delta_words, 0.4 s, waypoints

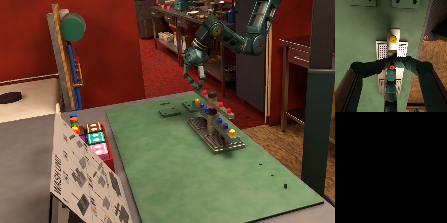R 86 431 1368, 0 100 0, 98 0 -20, 8, tips 0 -11 151, 12 7 152, -10 6 151. Base. Camera 1487, -3 37 93, 100 9 0

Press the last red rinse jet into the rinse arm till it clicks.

R down 25 tipaway 0 open 14t500524485i469481475m529483476 B500500500
